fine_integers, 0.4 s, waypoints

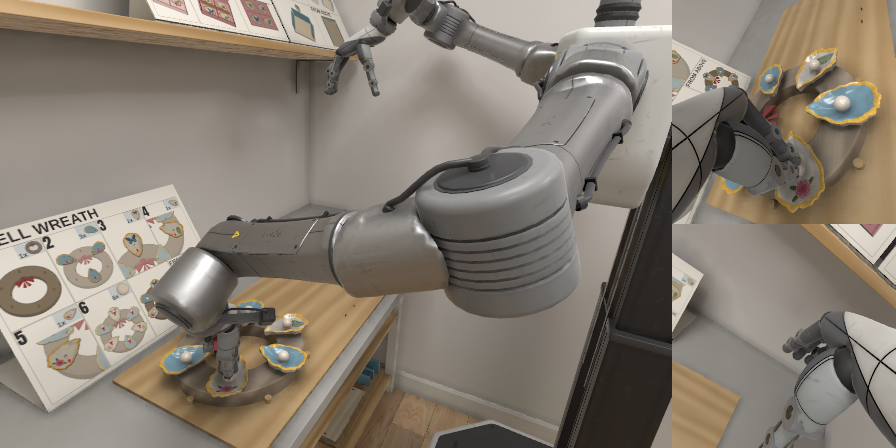R 560 14 1312, 0 0 -100, 100 0 0, 104, tips 9 -10 133, 25 112 135, 7 113 135, -11 113 131. L 496 538 890, 1 1 -100, -61 79 0, 0, tips 17 -43 134, 25 -52 135, 7 -52 133, -11 -44 65. Base. Camera 101 905 1336, 45 -82 -35, -87 -49 3
56024,1361,131244,22212,22212,-2,10370,876,-998,13307,2490,11224,13492,653,11268,13535,-1138,11308,13135,49645,53799,88985,-10051,29656,94,0,1732,-4314,13412,2497,-5226,13499,662,-5156,13322,-1061,-4408,6539,0,0,0

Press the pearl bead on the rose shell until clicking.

56350,1669,131073,22213,22218,-56,10370,877,-993,13308,2491,11221,13493,655,11266,13535,-1140,11305,13136,49546,53878,89682,-10081,29751,81,1,1831,-5108,13215,2439,-4987,13427,654,-4987,13322,-1063,-4408,6646,-23,-9,-5
